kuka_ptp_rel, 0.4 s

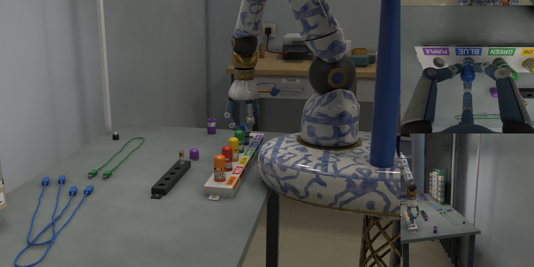R joints -17 18 -53 140 26 31 -118, 308 -157 73, 0 -2 -100, 50 87 -1, 23, tips 0 -19 146, 18 10 146, -16 10 146. Torso joints 507. Base. Camera 16 1306 489, 27 -92 -28, -96 -27 -2

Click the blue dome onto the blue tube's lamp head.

PTP_REL {A1 0.45, A2 0.23, A3 0.36, A4 0.01, A5 0.35, A6 -0.17, A7 -0.41}
GRIP(31.7)
SET_thumb({thumb_x 0.0, thumb_y -8.0, thumb_z 0.7})
SET_index({index_x 7.4, index_y 3.9, index_z 0.8})
SET_middle({middle_x -6.7, middle_y 3.7, middle_z 0.9})
